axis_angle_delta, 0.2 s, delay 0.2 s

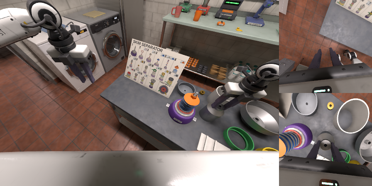R 381 -445 124, 0 0 -100, -21 -98 0, 46. L 468 257 249, 1 0 -100, -3 -100 0, 35. Base. Camera 143 0 589, 58 0 -81, 0 -100 0

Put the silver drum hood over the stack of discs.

right position: 0.0 0.0 1.0; gripper: 3.6
left position: 0.0 0.0 0.0
base: 0.0 0.0 0.0
